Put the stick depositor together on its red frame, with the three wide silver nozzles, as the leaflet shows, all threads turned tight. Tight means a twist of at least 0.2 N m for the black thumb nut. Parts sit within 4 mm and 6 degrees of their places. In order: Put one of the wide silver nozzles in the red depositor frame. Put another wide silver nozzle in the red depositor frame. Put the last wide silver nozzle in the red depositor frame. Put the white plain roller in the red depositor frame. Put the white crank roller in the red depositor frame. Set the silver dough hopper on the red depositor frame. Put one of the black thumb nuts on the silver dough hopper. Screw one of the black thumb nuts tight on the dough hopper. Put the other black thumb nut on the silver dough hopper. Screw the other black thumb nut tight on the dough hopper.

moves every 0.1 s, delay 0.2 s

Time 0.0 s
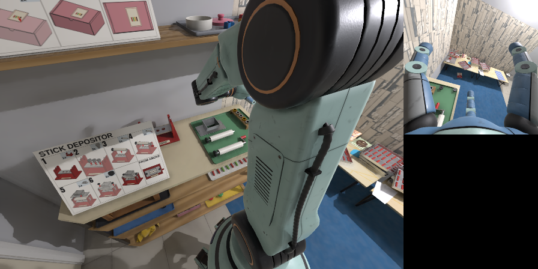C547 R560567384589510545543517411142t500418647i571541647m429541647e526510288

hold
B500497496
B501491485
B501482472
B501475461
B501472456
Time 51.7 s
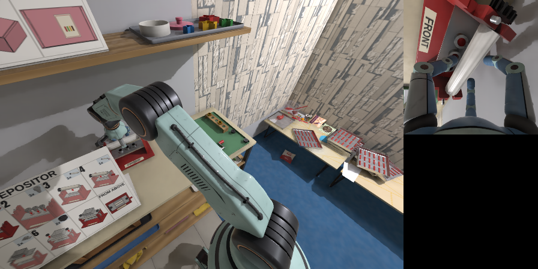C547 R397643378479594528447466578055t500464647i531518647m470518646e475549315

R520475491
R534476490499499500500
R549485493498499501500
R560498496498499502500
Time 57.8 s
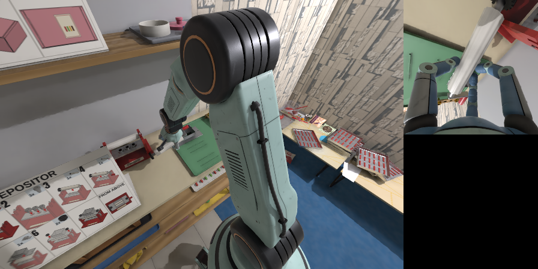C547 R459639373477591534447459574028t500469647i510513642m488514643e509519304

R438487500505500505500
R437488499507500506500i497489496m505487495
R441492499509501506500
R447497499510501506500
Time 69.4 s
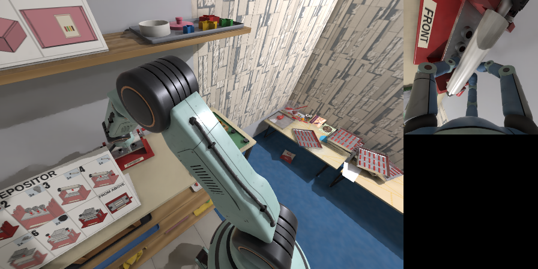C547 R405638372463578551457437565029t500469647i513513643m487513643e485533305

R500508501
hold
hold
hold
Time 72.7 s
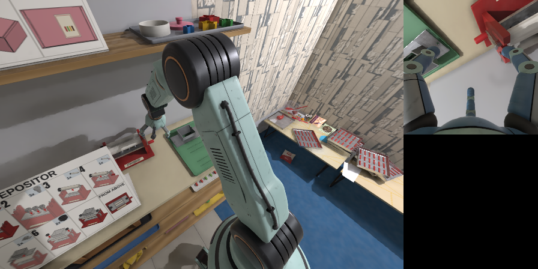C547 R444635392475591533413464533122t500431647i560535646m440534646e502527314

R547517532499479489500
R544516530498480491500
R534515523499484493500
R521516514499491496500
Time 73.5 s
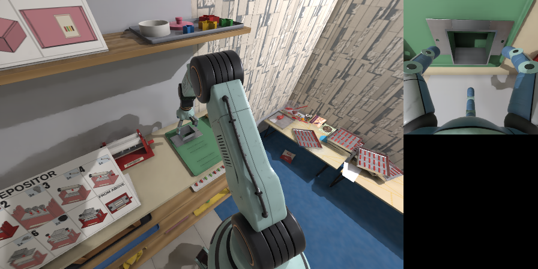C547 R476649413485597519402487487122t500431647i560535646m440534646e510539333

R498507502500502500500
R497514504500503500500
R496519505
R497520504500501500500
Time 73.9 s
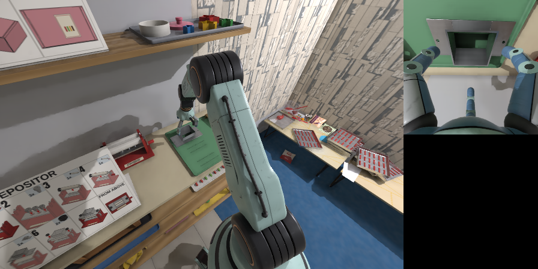C547 R476650414485597520402488488122t500431647i560535646m440534646e509540334

R498516503
R498511503
R499505501
R500502500
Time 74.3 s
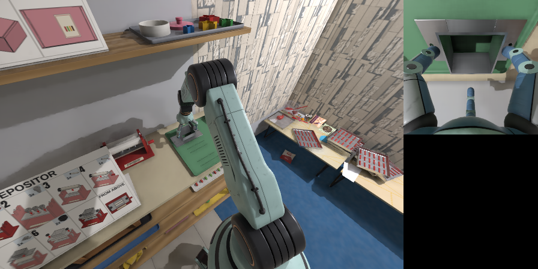C547 R475658415486597520401488490122t500431647i560535646m440534646e507545337

hold
hold
Rt500505500i494496500m506497500
Rt500511500i489493500m511494500
Rt500511500i489494500m511494500
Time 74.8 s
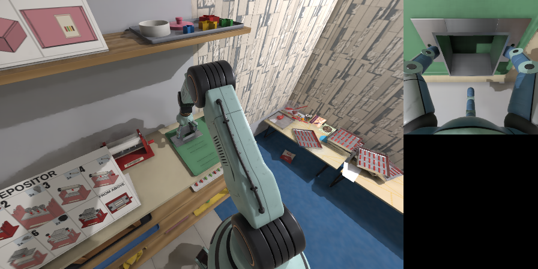C547 R474659416486597520401488490122t500431647i560535646m440534646e507546338

Rt500508500i489494500m511494500
Rt500505499i500500501m505497500
R500500500t500492500m504497500
Rt500498500i494495500m504497500
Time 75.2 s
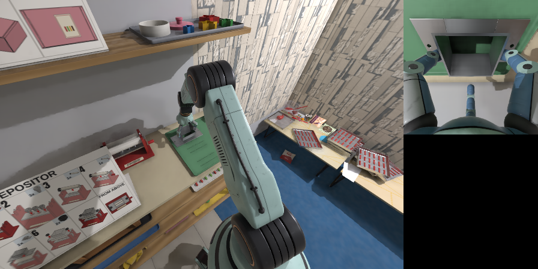C547 R474659416486597520401488490100t500441647i551530646m452528646e507546338

Rt500506501i483489499m513493499
Rt500519499i473484496m522488496
Rt500519500i476485497m520488496
Rt500524498i476481495m517490495
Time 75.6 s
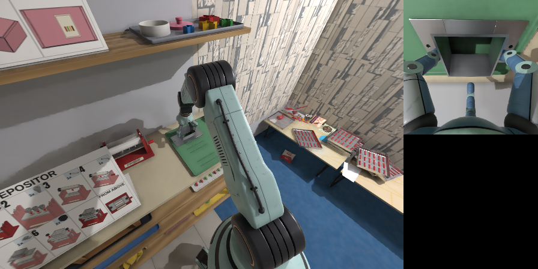C547 R474659416486597520401488490095t500438647i548528647m458524646e507546338

Rt500520499i484479497m506496499
Rt500515499i491481498m498501501
Rt500511500i495482499m494504502
R500498500t500509500i496485499m491505502
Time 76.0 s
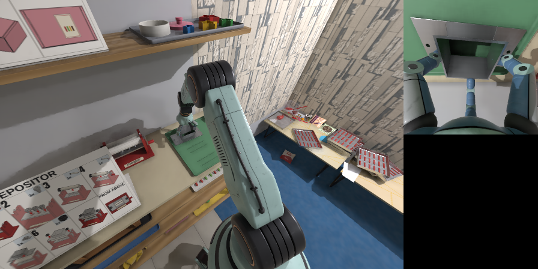C547 R474659416486597520401488490077t500441647i541532646m475515643e507546338

R499489500t500508501i496488500
R496478498t500507500i495490499m494503501
R485468492501500501500t500508500i493489499m498501500
R474462486502500501500t500512500i489486498m503498499
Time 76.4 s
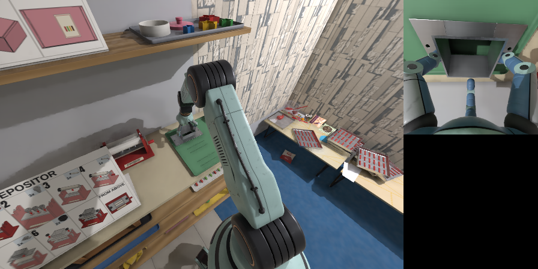C547 R474658416486597520401488490085t500440646i545530647m468519646e507545337

R465460482503500502500t500514500i487484498m506496499
R459460479504501503500m506496499
R457462477503500503500t500513500
R456464477503500503500t500511500i490485499m500501500
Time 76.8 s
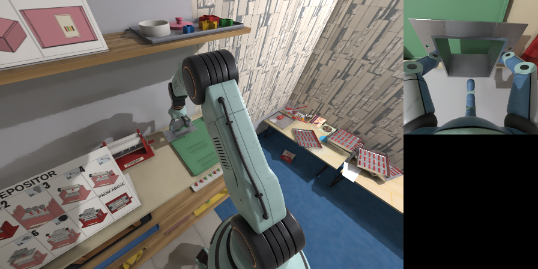C547 R464642411484596523402486489085t500440646i546529646m468518645e505537329

R454469475502500504500t500510500i492487499m497502501
R451476473501500504500t500508500i493489499m495503501
R449484471500500504500m495503501
R448492469499500503500i493490500
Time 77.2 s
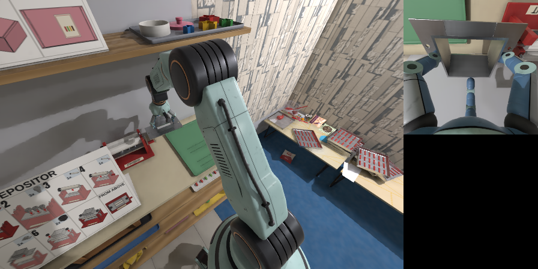C547 R444627400479594528402481489083t500440646i546529647m470517645e502530318

R448498469498500503500i492489499m499501500
R448501470498499503500t500510500i490487499m502499499
R449501478497500498500t500512500i488486498m504498499
R451501487495501492500
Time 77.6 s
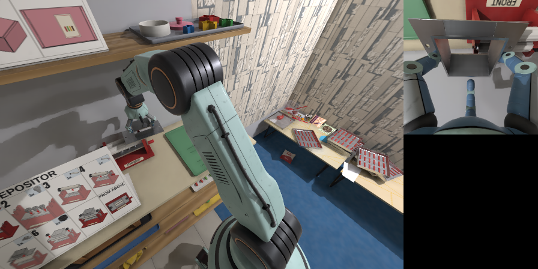C547 R421622387475593527403476490087t500440646i546529647m466520646e494531313

R461502495496500491500i489486499
R475502500497500492500t499511500i490486499m500499500
R489500501t499510501i492487500m498501501
Rt499509501i492488500m497501501
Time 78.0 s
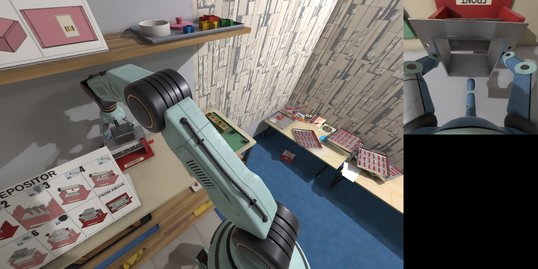C547 R401623380483596522402484491084t500440646i546529646m469518645e480544314

Ri493489500m497502501
R501499500500500500500i491488499m499501500
Rt499511500i488486498m502499499
Rt499512500i486485498m504497499
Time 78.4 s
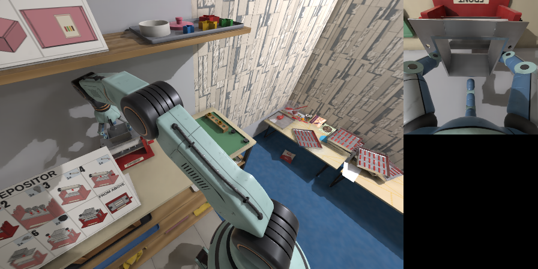C547 R398623380486597521401488492086t500440647i547529647m467519646e476549316

R500500500t499513500i486484498m504497499
R499502499501500501500i487485499
R499505497501500502500t499512500i489485499m500501500
Rt499510500i490486499m498502501
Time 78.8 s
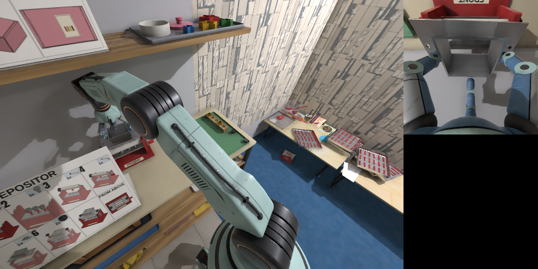C547 R398623380486597521401488492083t500440647i546529647m470517645e476549316

R500501499i491487499m497502501
Rt499509500i492488499m497502501
hold
hold
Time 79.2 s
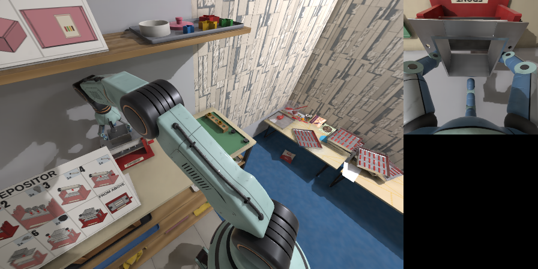C547 R398625379485596522401486492084t500440646i547529647m469518646e476548315

R501501499501498500500
R501503498501497501500t499510500i490487499m501499499
R501504498i490486499
R501505499500499500500
R500507500
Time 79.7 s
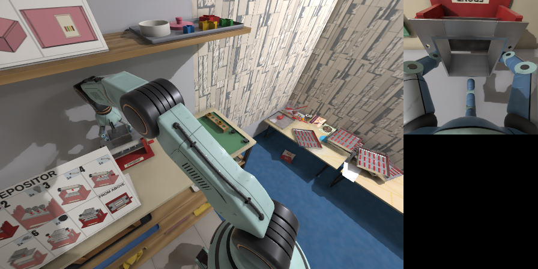C547 R398626379484596522402486489086t500440646i547529647m468519646e477547314

R500507500
R500504500
hold
hold
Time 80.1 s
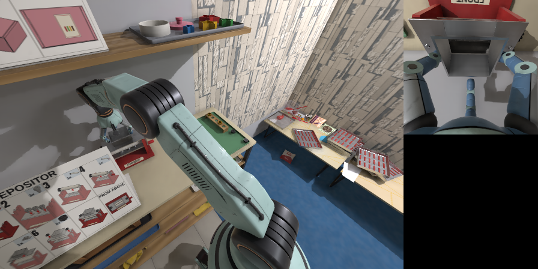C547 R398629379483596522402486488085t500440646i547529647m469518645e476548315

R500501500t500505500i495493500
Rt500501500i500500501
Rt500498500i502501500m498501500
Rt500496500i504502500m496502500
R500500500t500490500i509504500m485509501
Rt500488500i514506500m475514502
Rt500494500i509503500m478513501
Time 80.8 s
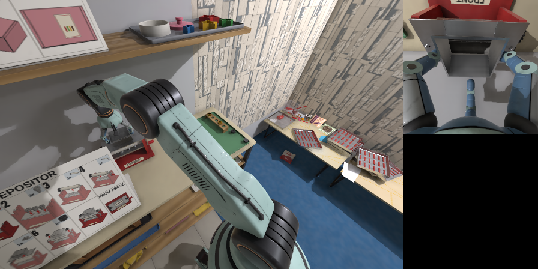C547 R398629379483596522402486488089t500438646i549531647m467519645e476548315

Rt500502500i503500499m486508500
hold
Ri499499500
Rm499501500
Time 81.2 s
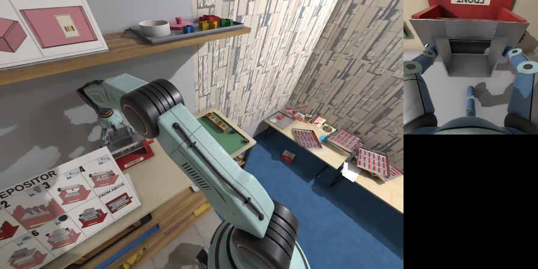C547 R398629379483596522402486488119t500430646i559535647m443533647e476548315

hold
R501496499502500501500
R503490497505500503500
R505484495508501505500
R506481493511501506500
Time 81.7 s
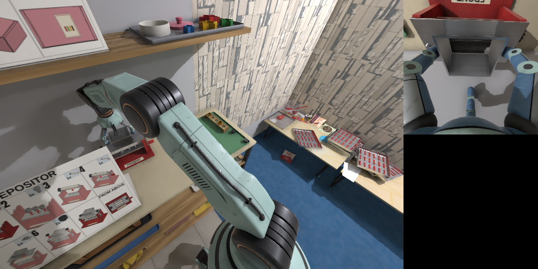C547 R398628378482595524402485488119t500432646i559534647m442534647e477547314

R506483493511500506500
R505487494508500505500
R503492497505500503500
hold
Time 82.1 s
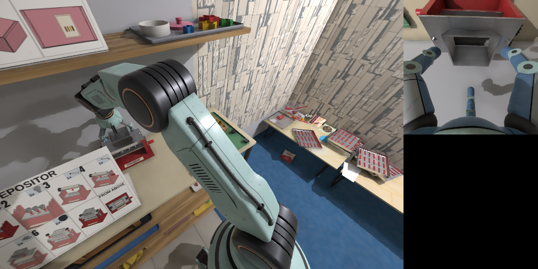C547 R400620376474589538404478486119t500432646i559534647m442534647e483535308

hold
hold
R509497502499501500500t500512500i490494500m510494500
R521496506497502500500
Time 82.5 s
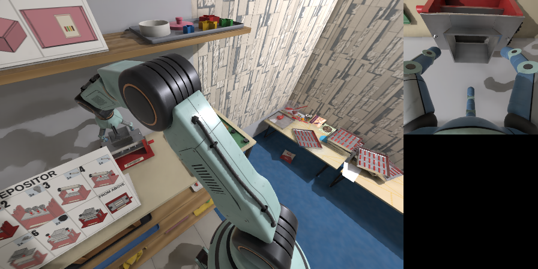C547 R401619376472587540404477485119t500432646i559534647m442534647e486532305

R537498511495503500500t500511500i491494500m510494500
R551503515493504500500t500505500i490494500m510494500
R559504518492505500500t500503500i490494500m510494500
R561506518492506499500t500504500i490494500m510494500
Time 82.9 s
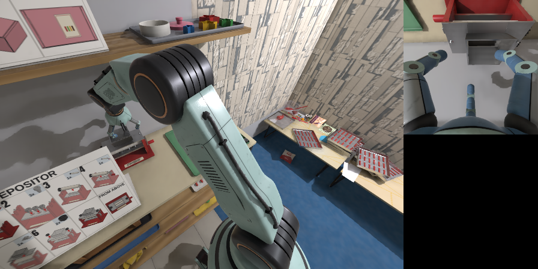C547 R410618378474589538404476489097t500444646i550529647m451528647e491529306

R562509517494506498500t500506500i490494500m510494500
R561511517495506498500t500508500i489494500m510494500
R560513517497506498500t500511500i489494500m511494500
R561515517498506498500t500512500i489494500m511494500
